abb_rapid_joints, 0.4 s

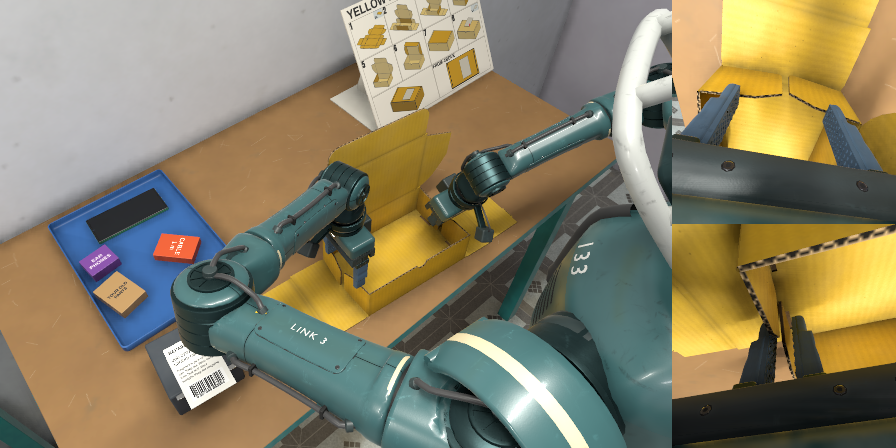R joints 74 37 -105 107 46 -67 84, 466 -136 44, 39 -1 -92, 0 100 0, 16. L joints 81 29 -101 94 81 -74 -23, 455 101 81, 0 -1 -100, 100 0 0, 80. Torso joints 480. Base. Camera 3 415 879, 52 -34 -78, -55 -83 -1
T_ROB_R: MoveAbsJ [74.1,37.4,-105.0,107.3,45.7,-67.0,83.9], vmax, fine, tool0;
T_ROB_R: g_MoveTo 16.4;
T_ROB_L: MoveAbsJ [81.1,29.1,-101.2,94.3,81.2,-74.4,-22.8], vmax, fine, tool0;
T_ROB_L: g_MoveTo 79.7;
Set_torso [479.6];
Set_base [0.0,0.0,0.0];

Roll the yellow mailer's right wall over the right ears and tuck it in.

T_ROB_R: MoveAbsJ [75.1,37.8,-104.2,108.0,47.5,-68.0,83.0], vmax, fine, tool0;
T_ROB_R: g_MoveTo 20.1;
T_ROB_L: MoveAbsJ [79.9,28.6,-101.9,92.7,80.7,-73.5,-23.5], vmax, fine, tool0;
T_ROB_L: g_MoveTo 79.9;
Set_base [0.1,-0.1,0.0];
